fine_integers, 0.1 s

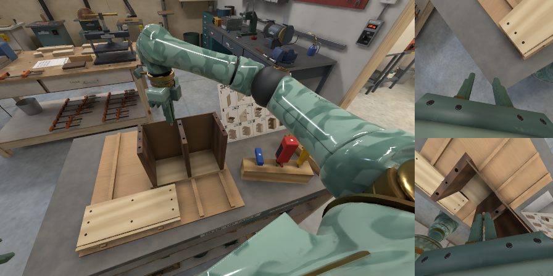R 527 -144 1156, -1 0 -100, 72 -70 -1, 6. L 428 359 1011, 39 0 -92, -84 -41 -36, 40. Base. Head -30 45. Camera 106 -41 1479, 61 -35 -71, -50 -87 0
52651,-14376,115584,-28910,-12226,238,600,42802,35890,101055,-24179,15613,-4956,4012,0,0,0,-5247,7857

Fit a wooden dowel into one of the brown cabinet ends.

54912,-9356,115045,-28900,-12224,78,0,42802,35875,101079,-24181,15617,-4969,4012,2,3,1,-5219,7853
